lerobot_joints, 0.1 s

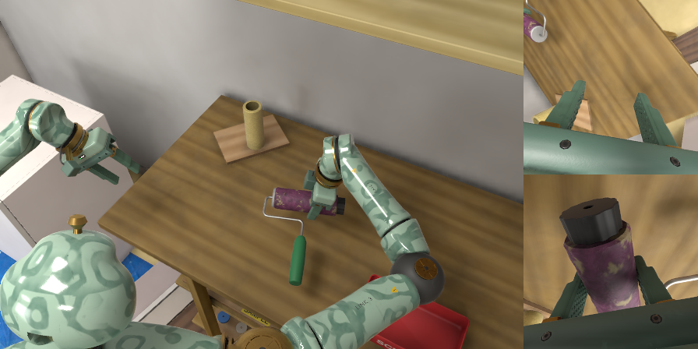R joints 94 69 -69 94 -119 107 94, 556 -391 873, 11 22 -97, -97 24 -6, 53. L joints 118 27 -80 80 -93 95 -157, 592 37 1017, 1 -53 -85, 8 84 -53, 60. Torso joints 172. Base. Camera -103 -260 1778, 65 -1 -76, -8 -99 -6
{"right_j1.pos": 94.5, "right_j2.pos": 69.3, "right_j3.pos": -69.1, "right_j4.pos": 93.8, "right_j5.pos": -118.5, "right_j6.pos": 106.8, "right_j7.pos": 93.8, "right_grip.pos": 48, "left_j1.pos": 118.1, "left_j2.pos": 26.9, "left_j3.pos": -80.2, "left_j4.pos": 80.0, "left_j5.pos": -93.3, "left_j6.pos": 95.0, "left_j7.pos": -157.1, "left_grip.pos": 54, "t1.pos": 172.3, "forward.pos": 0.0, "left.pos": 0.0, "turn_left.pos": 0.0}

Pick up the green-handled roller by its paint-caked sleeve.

{"right_j1.pos": 99.1, "right_j2.pos": 67.7, "right_j3.pos": -71.7, "right_j4.pos": 94.1, "right_j5.pos": -113.4, "right_j6.pos": 107.1, "right_j7.pos": 75.9, "right_grip.pos": 39, "left_j1.pos": 118.2, "left_j2.pos": 26.9, "left_j3.pos": -80.2, "left_j4.pos": 80.0, "left_j5.pos": -93.3, "left_j6.pos": 95.1, "left_j7.pos": -157.1, "left_grip.pos": 54, "t1.pos": 171.7, "forward.pos": 0.0, "left.pos": 0.0, "turn_left.pos": 0.0}
